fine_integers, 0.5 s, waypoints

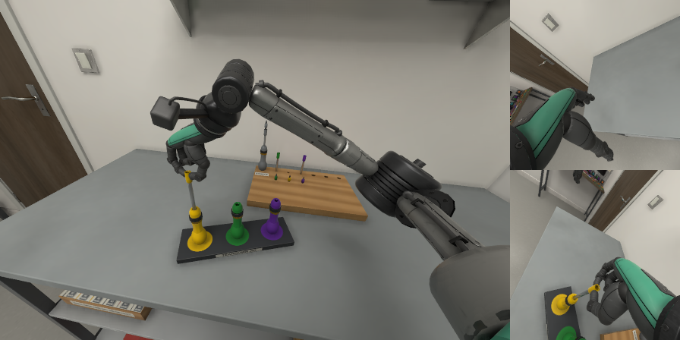R 490 -16 222, 3 3 -100, 77 64 4, 2, tips 17 34 106, 19 57 108, 6 45 63, -10 42 56, -22 42 51. L 507 329 288, 0 0 -100, -100 0 0, 96, tips 15 12 123, 21 -106 124, 4 -106 125, -13 -107 122, -28 -104 102. Base. Head -20 23. Camera 154 -32 436, 80 -32 -51, -35 -94 5
49047,-1576,22230,13354,28308,569,228,1743,3398,10605,1915,5742,10813,646,4510,6259,-966,4238,5578,-2179,4162,5099,50704,32922,28759,22206,-22210,0,9600,1509,1203,12308,2107,-10567,12423,400,-10620,12530,-1250,-10690,12154,-2810,-10439,10221,0,0,0,-3573,4014

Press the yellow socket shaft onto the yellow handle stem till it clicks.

48929,-1549,20999,13336,28320,567,0,1782,4065,10345,2031,4945,10327,646,4513,6250,-974,4254,5545,-2111,4088,5175,50678,32917,28736,22210,-22212,1,9600,1509,1203,12308,2107,-10567,12423,400,-10620,12530,-1250,-10690,12154,-2810,-10439,10221,-12,1,1,-3566,4017
